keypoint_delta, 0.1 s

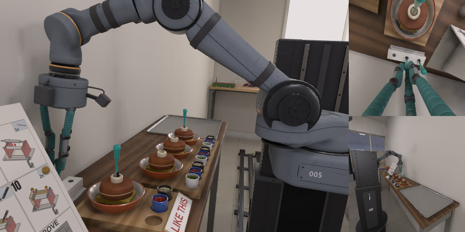R -256 252 565, -10 99 -3, 73 6 -68, 16. Base. Camera 359, 1 22 98, 100 -5 0

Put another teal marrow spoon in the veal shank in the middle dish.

R500487500503500497497500503
